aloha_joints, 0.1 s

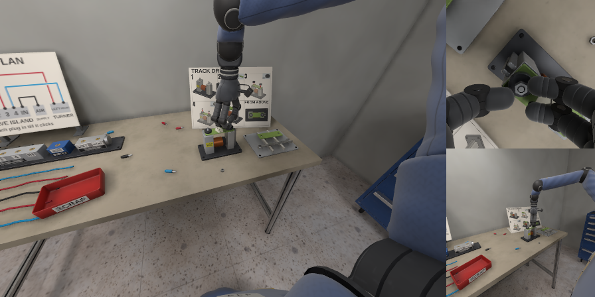R joints 138 35 -120 119 -72 33 36, 641 -172 120, 0 0 -100, -67 74 0, 12, tips 0 -18 158, 15 16 160, -15 16 160. Torso joints 458. Base. Head -14 40. Camera 137 -25 434, 74 -18 -64, -24 -97 0
[2.405, 0.618, -2.092, 2.073, -1.261, 0.577, 0.628, 0.08, 0.000, -0.018, 0.158, 0.015, 0.016, 0.160, -0.015, 0.016, 0.160, 0.458, 0.000, 0.000, 0.000, -0.246, 0.697]

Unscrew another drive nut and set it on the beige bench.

[2.388, 0.629, -2.067, 2.068, -1.287, 0.567, 1.054, 0.08, 0.000, -0.018, 0.158, 0.015, 0.016, 0.160, -0.015, 0.016, 0.159, 0.458, 0.000, 0.000, 0.000, -0.245, 0.697]
